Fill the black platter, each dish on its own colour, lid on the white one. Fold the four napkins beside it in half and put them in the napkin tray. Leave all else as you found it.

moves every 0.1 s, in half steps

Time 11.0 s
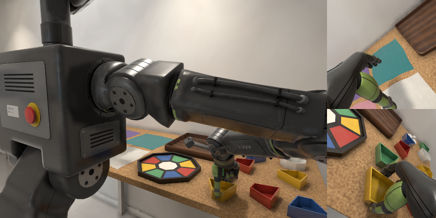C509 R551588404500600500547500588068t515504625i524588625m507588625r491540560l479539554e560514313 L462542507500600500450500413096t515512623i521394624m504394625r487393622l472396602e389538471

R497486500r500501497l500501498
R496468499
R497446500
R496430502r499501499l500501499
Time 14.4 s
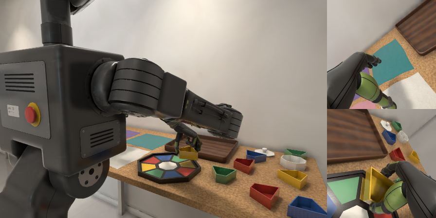C509 R529577459500600500599500516068t515504625i524588625m507588625r490543556l478542551e547529392 L461542508500600500450500413096t515512623i521394624m504394625r487393622l472396602e389538471

R501506498501502498500e502490504
R501508496e500494503
R500508497e500494503
R500510497e500494503
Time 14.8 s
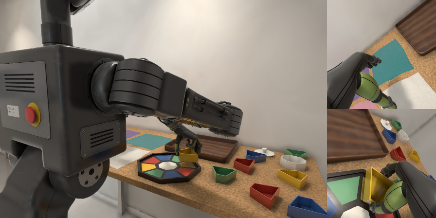C509 R529579459501600500599499515068t515504625i524588625m506588626r490543556l478542551e547527393 L461542508500600500450500413096t515512623i521394624m504394625r487393622l472396602e389538471

R501508498e500494503
R501508498500502500500e499498502
R500510497e499498502
R500510497e499500502
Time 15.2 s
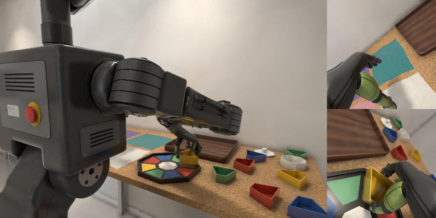C509 R530582459501600500599499514068t515504625i524587625m506588626r490543556l478542551e547526393 L462542508500600500450500413096t515512623i521394624m504394625r487393622l472396602e389538471

R500508497e500496503
R500508497e500494503
R500508500e499494504
R500508500e498494506
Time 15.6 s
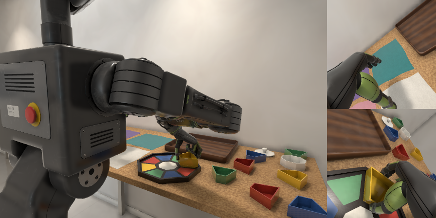C509 R530584459501600500599499514068t515504625i524587625m506588626r490543556l478542551e547525393 L461542508500600500450500413096t515512623i521394624m504394625r487393622l472396602e389538471

R500508497e499494504
R500508497e500494503
R500506497e499492504
Re499492504
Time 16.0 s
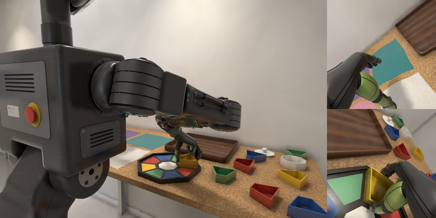C509 R530586459501600500599499514068t515504625i524587625m506588626r490543556l478542551e547524394 L461541508500600500450500413096t515512623i521394624m504394625r487393622l472396602e389538471

R500500497
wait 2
Rt500510500i500495500m500495499
Rt500502500i500499500m500499500
Rt500498500i500502500m500502500
Rt500497500i500504500m500504500
Rt500494500i500508500m500508500r500499501l500500501
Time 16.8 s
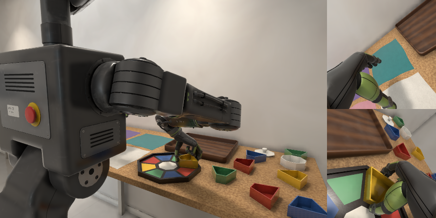C509 R530586459501600500599499514075t515501624i524591625m506591625r490543556l478542551e547523394 L461542508500600500450500413096t515512623i521394624m504394625r487393622l472396602e389538471

Rt500493500i500509500m500509500r500498504l500498504
Rt500495500i500506500m500506500r500499503l500499503
Rr500499506l500499504
hold
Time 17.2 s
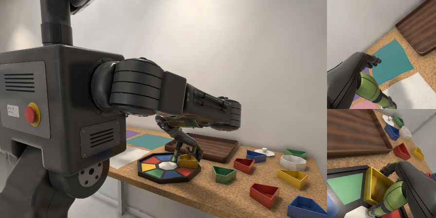C509 R530586459501600500599499514088t515495624i524599625m506598625r490541561l478540555e547523394 L461542508500600500450500413096t515512623i521394624m504394625r487393622l472396602e389538471

hold
R500480500t500499500i500501500m500501500r500500502l501500502e502478507
R501460498500498500500r500500502e508460506
R508446491500492500500r500500502e518454494
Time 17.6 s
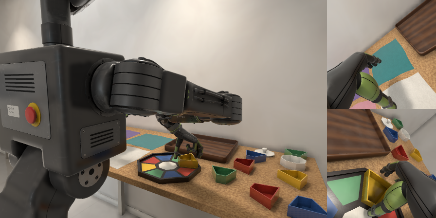C509 R530581459501600500599499515090t515494624i524600625m506599625r490541565l478540557e548519395 L461542508500600500450500413096t515512623i521394624m504394625r487393622l472396602e389538471

R515446482499486502500l500500501e528464476
R527464473499476502500r500499501
R537484465500468500500l500499501
R539494462500466500500
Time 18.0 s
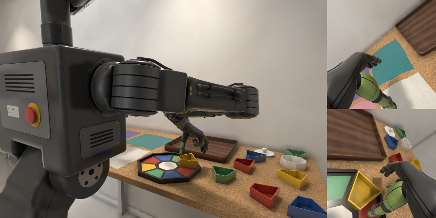C509 R536575453500600500594500534090t515494624i524600625m506599625r490540566l478540558e556513386 L461542508500600500450500413096t515512623i521394624m504394625r487393622l472396602e389538471

R539496462500466500500
R539496462500464500500l501500501
R539496462500464500500
R538494464502466501500
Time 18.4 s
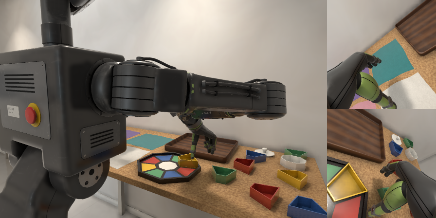C509 R544574445500600500582500557090t515494624i524600625m506599625r490540566l479539559e563510370 L462542508500600500450500413096t515512623i521394624m504394625r487393622l472396602e389538471

R538494464502466501500
R539494462500464500500
R536494463500464500500
R536496463500464500500
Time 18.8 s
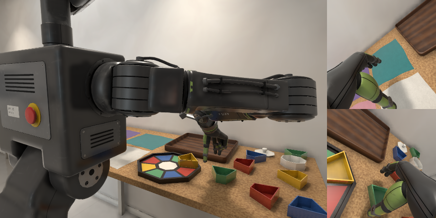C509 R553573438500600500564500577090t515494624i524600625m506599625r490540566l479539559e567508352 L462542508500600500450500413096t515512623i521394624m504394625r487393622l472396602e389538471

R538496464500466500500
R535496467500470500500
R529498472500474500500
R518510481500482500500
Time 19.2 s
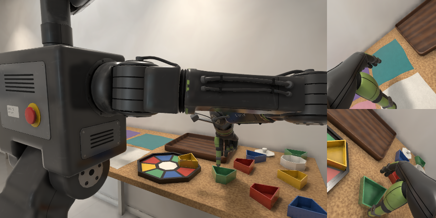C509 R559573431500600500548500588090t515494624i524600625m506599625r490540566l479539559e567506338 L462542507500600500450500413096t515512623i521394624m504394625r487393622l472396602e389538471

R509518489500490500500
R502514494
hold
hold
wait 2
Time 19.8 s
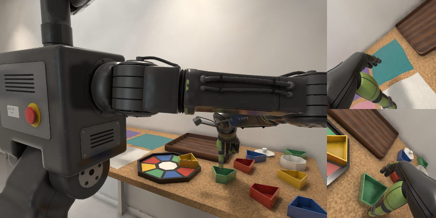C509 R561576430499600500544500590090t515494624i524600625m506599625r490540566l479539559e567506337 L462542507500600500450500413096t515512623i521394624m504394625r487393622l472396602e389538471

hold
R497498500
hold
R497496500
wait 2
R497506500501498498500
